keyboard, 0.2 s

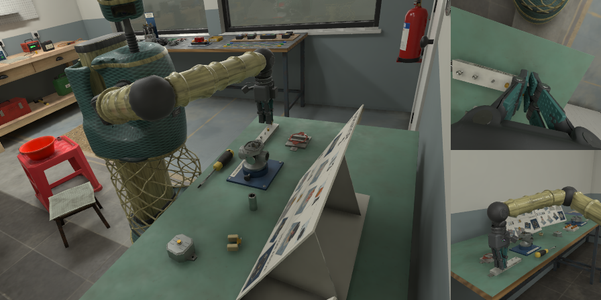R 92 527 1085, -1 100 0, 49 0 87, 5. Camera 574, -7 51 86, 99 13 0

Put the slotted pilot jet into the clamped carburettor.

> a5 r22 s15 q1 x5
